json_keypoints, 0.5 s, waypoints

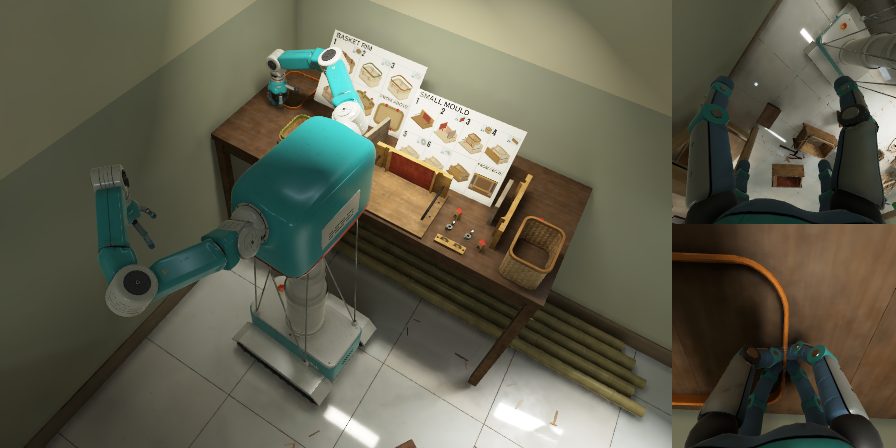R 540 -499 12, 0 0 -100, 60 80 0, 0, tips 0 -6 121, 8 0 121, 0 8 121, -7 0 121. L 285 419 294, 0 0 -100, 1 -100 0, 126, tips 0 73 123, 73 0 123, 0 -73 123, -73 0 123. Base. Camera -593 795 1461, 31 -51 -80, -81 -58 6
{"right": {"points": [539.2, -498.3, 132.1, 533.4, -507.0, 12.1, 545.8, -490.7, 12.1], "thumb": [0.0, -6.2, 121.1], "index": [8.2, 0.0, 121.2], "middle": [0.0, 7.6, 121.4], "ring": [-7.0, 0.0, 121.3]}, "left": {"points": [285.5, 419.0, 413.9, 285.5, 345.9, 293.9, 284.7, 492.0, 293.8], "thumb": [0.0, 72.7, 123.1], "index": [72.7, 0.0, 123.1], "middle": [0.0, -72.8, 123.1], "ring": [-72.8, 0.0, 123.1]}, "base": [0.0, 0.0, 0.000]}

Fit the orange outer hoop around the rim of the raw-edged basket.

{"right": {"points": [540.3, -497.3, 240.3, 534.7, -505.8, 120.3, 546.8, -489.8, 120.3], "thumb": [0.0, 25.2, 88.6], "index": [-32.0, 0.0, 71.0], "middle": [0.0, -33.6, 69.2], "ring": [33.5, 0.0, 68.7]}, "left": {"points": [285.6, 419.1, 414.1, 285.6, 346.0, 294.1, 284.9, 492.1, 294.0], "index": [72.8, 0.0, 123.1]}}
